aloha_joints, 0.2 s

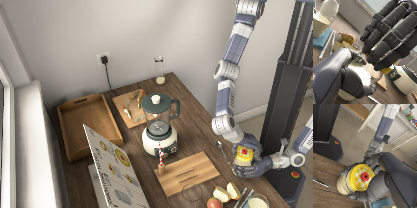R joints -6 49 -30 35 56 -97 -116, 474 -7 129, 0 0 -100, -75 67 0, 67, tips 15 7 124, 21 89 125, 4 89 125, -12 84 121, -27 86 109. L joints 9 12 -32 33 148 -49 -72, 475 -25 63, 13 -98 -16, -99 -12 -6, 56, tips 19 -11 124, 20 -83 124, 4 -82 125, -12 -85 122, -28 -92 108. Torso joints 718. Base. Camera 1275 222 1067, -58 -50 -64, -60 80 -7
[0.164, 0.208, -0.564, 0.570, 2.591, -0.852, -1.258, 0.59, 0.019, -0.011, 0.124, 0.020, -0.083, 0.124, 0.004, -0.082, 0.125, -0.012, -0.085, 0.122, -0.028, -0.092, 0.108, -0.109, 0.852, -0.523, 0.616, 0.970, -1.690, -2.021, 0.70, 0.015, 0.007, 0.124, 0.021, 0.089, 0.125, 0.004, 0.089, 0.125, -0.012, 0.084, 0.121, -0.027, 0.086, 0.109, 0.718, 0.000, 0.000, 0.000]

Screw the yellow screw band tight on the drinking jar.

[0.163, 0.208, -0.564, 0.571, 2.592, -0.852, -1.261, 0.43, 0.018, -0.056, 0.111, 0.020, -0.060, 0.122, 0.004, -0.068, 0.122, -0.012, -0.080, 0.121, -0.028, -0.089, 0.109, -0.096, 0.829, -0.514, 0.654, 0.967, -1.680, -1.974, 0.54, 0.018, 0.050, 0.114, 0.020, 0.064, 0.123, 0.004, 0.075, 0.123, -0.012, 0.083, 0.121, -0.027, 0.086, 0.109, 0.718, 0.000, 0.000, 0.000]
